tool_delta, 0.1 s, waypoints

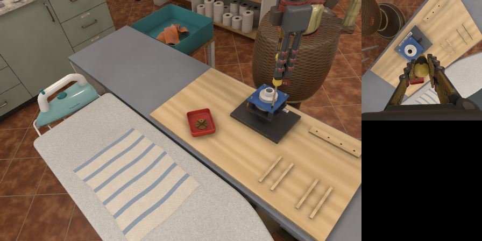R 224 459 577, 1 100 -1, 4 -1 -100, 31. Camera 747, -9 75 66, 99 12 0

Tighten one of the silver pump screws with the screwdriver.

R500503502500500613491
